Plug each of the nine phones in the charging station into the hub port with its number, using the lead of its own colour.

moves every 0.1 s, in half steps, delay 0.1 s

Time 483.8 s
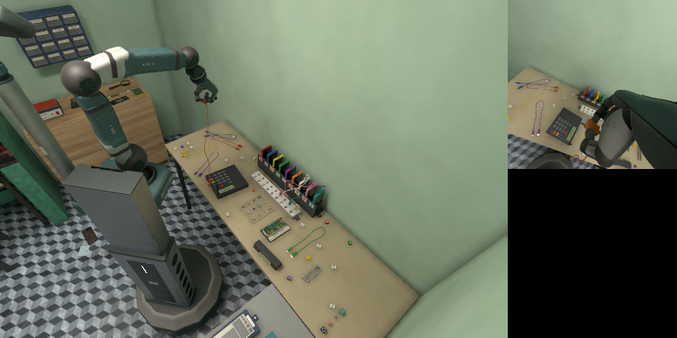C546 R446660508465594499585532541003t518533606i518558607m507545562e380592430

B504501545
B503501538
B502500530
B501500521
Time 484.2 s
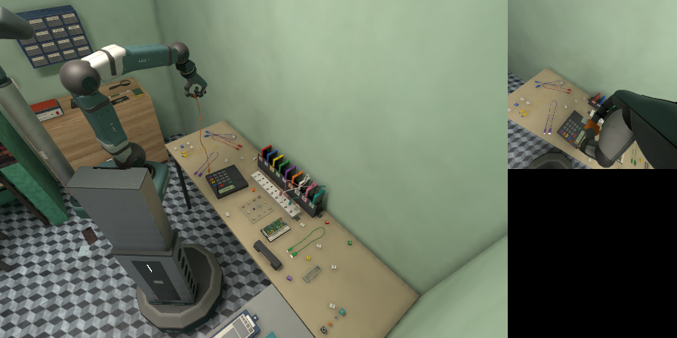C546 R435660517465594495579532552003t518533606i518558607m507545562e379592431

B501500512
R502500500 B502500503
B508500495
B518500487
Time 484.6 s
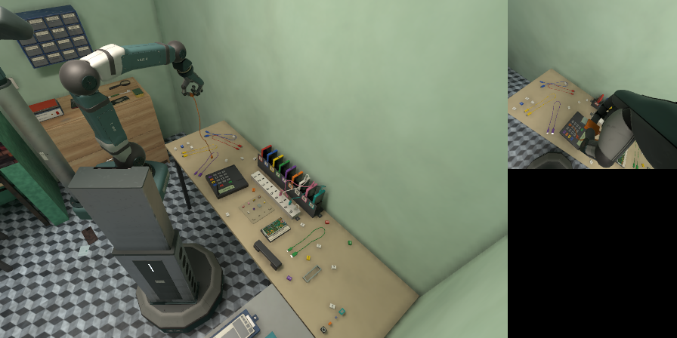C546 R432660519466594494578532554003t518533606i518558607m507545562e378592432

B529500478
R501502506 B539499470
B548499464
R502500502 B556498461
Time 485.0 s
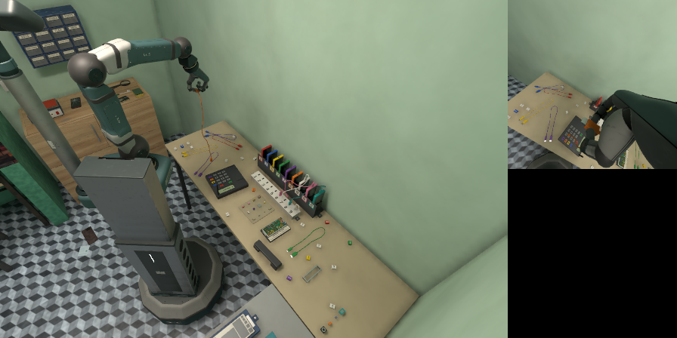C546 R438660530465594496581532549003t518533606i518558607m507545562e379592443

B561497457
B565497455
B566497456
B566497456
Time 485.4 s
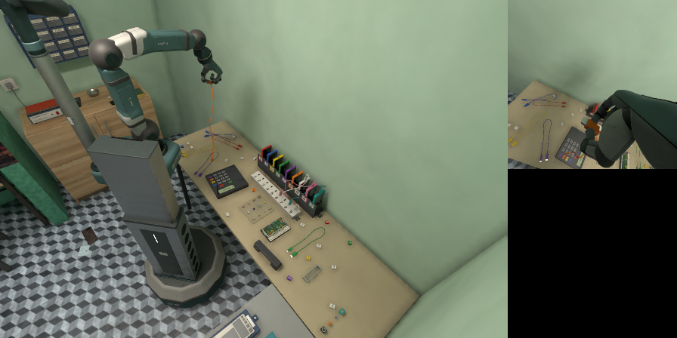C546 R454660552465594501587532537003t518533606i518558607m507545562e384592477

B565497456
Rt502510495 B561497459
R502500500 B555497464
B548498470
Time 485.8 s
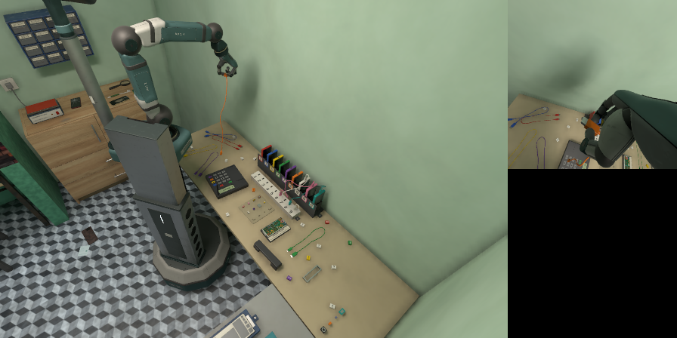C546 R469660567465594504591532527003t518533606i518558607m507545562e389592498

B541498476
B531499481
B520499489
R498498496 B509499496
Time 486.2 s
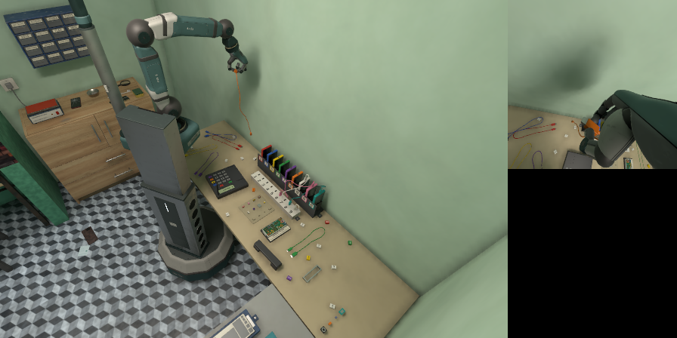C546 R479660577466594507592532520003t519533606i518558607m507545562e396592515

hold
hold
hold
hold
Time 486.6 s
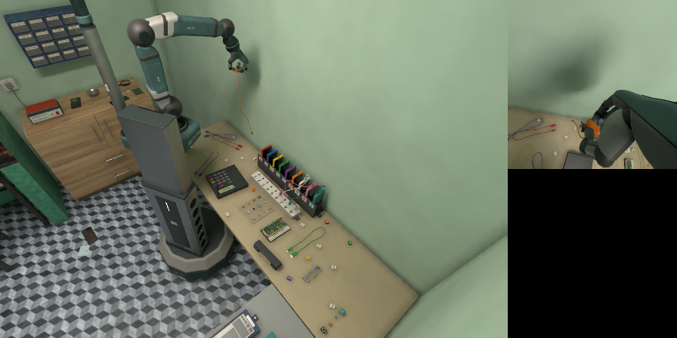C546 R480660578466594507593532520003t519533606i518558607m507545562e397592518

hold
hold
B500500500
hold
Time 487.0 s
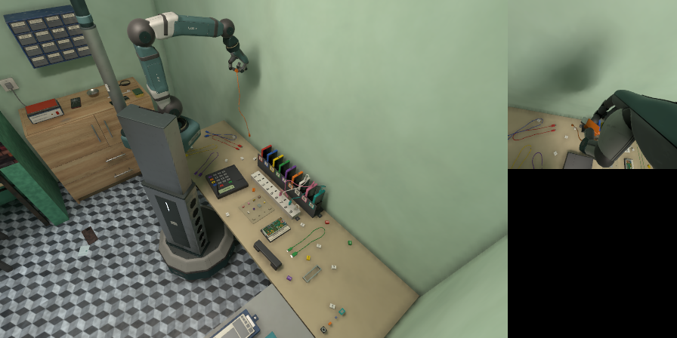C546 R480660578466594507593532520003t519533606i518558607m507545562e397592518

hold
hold
hold
hold
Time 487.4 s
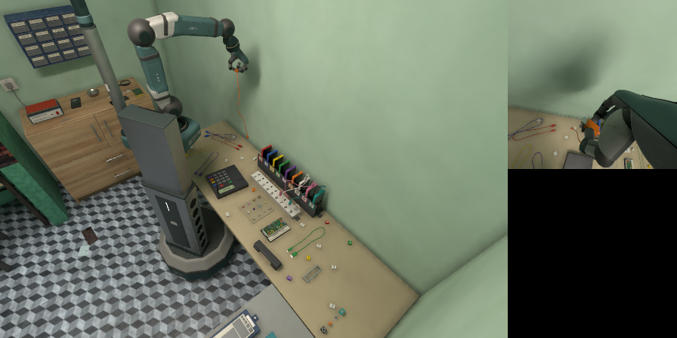C546 R480660578466594507593532520003t519533606i518558607m507545562e397592518

hold
hold
hold
hold
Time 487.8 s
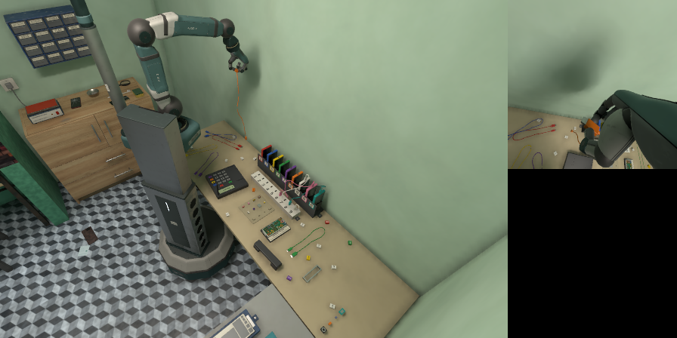C546 R480660578466594507593532520003t519533606i518558607m507545562e397592518

hold
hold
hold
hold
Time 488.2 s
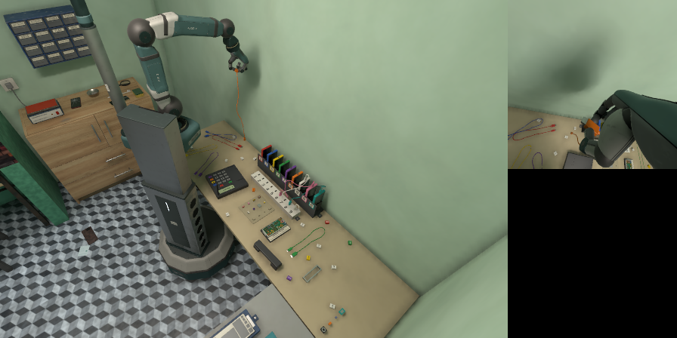C546 R480660578466594507593532520003t519533606i518558607m507545562e397592518

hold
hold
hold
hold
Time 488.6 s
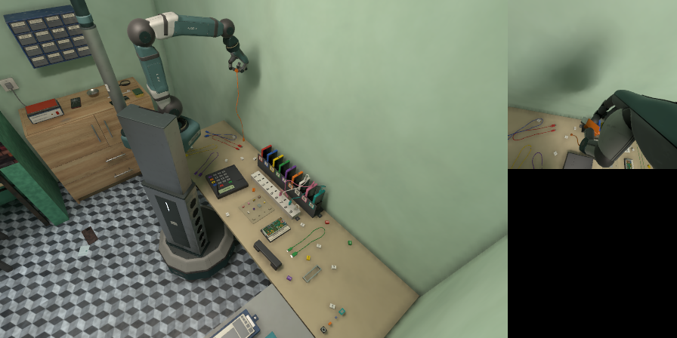C546 R480660578466594507593532520003t519533606i518558607m507545562e397592518

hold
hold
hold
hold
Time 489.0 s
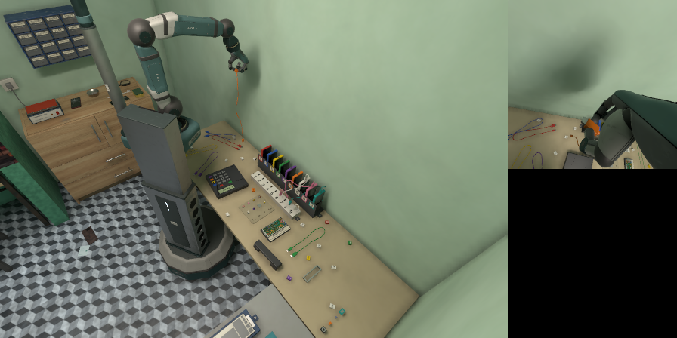C546 R480660578466594507593532520003t519533606i518558607m507545562e397592518

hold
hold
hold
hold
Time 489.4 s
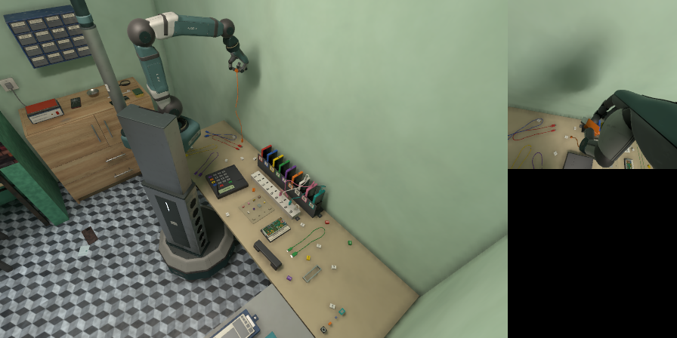C546 R480660578466594507593532520003t519533606i518558607m507545562e397592518

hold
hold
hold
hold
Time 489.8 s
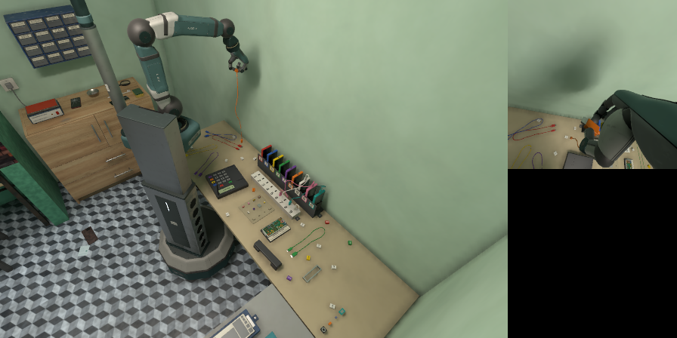C546 R480660578466594507593532520003t519533606i518558607m507545562e397592518

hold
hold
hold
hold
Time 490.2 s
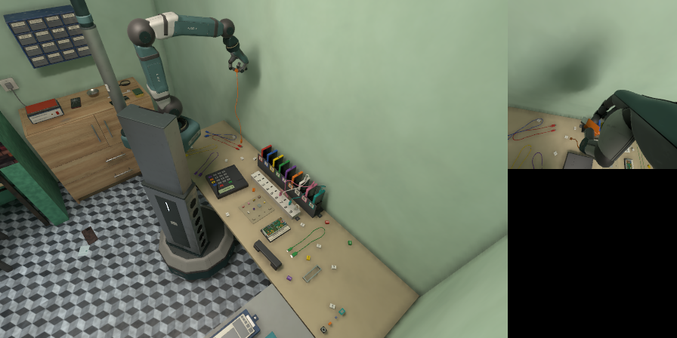C546 R480660578466594507593532520003t519533606i518558607m507545562e397592518

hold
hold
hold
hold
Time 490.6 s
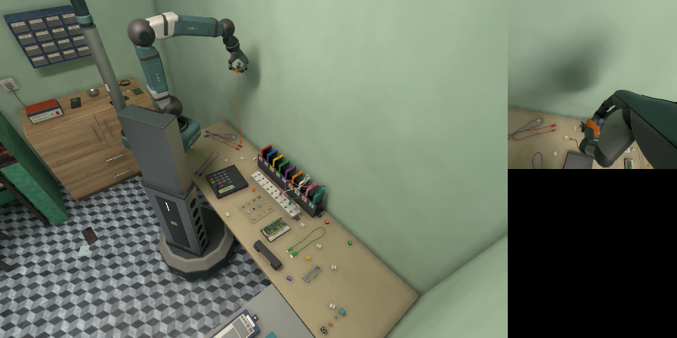C546 R480660578466594507593532520003t519533606i518558607m507545562e397592518

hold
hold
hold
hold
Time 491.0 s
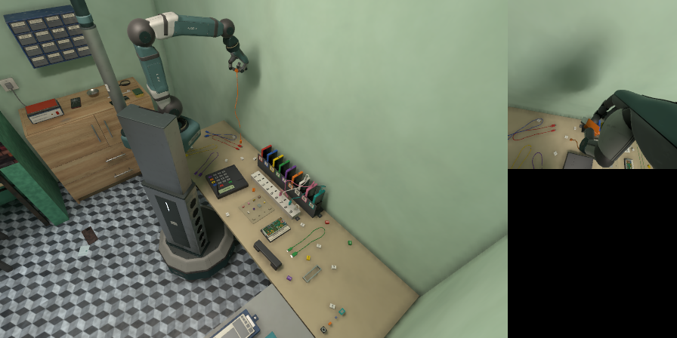C546 R480660578466594507593532520003t519533606i518558607m507545562e397592518

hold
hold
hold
R506522497501490492500
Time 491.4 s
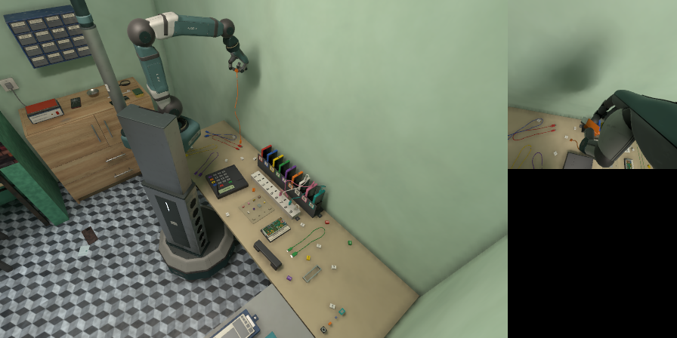C546 R480660578466594507593532520003t519533606i518558607m507545562e397592518

R510546495500480484500
R513558493500474478500
R515562492499474476500t501513493i503488493
R511562493500478478500t501515492i503485492
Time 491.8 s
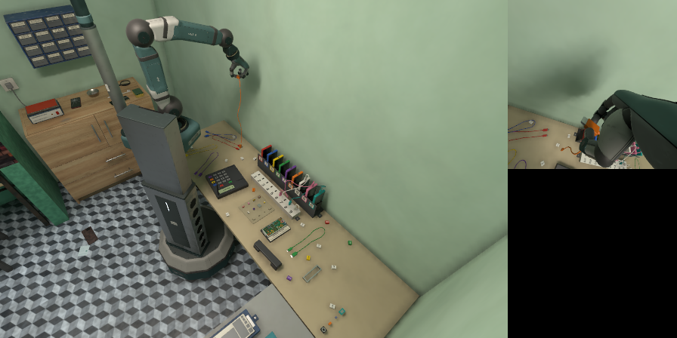C546 R483672576479598502591519536003t519533606i521558608m507545562e396592517

R508556495498482482500t501517490i501483490
R504546496499488488500t503519489i499481488
R502538498499492492500t503515491i501484490
R500534500501494494500t503511494i502488493m500500499
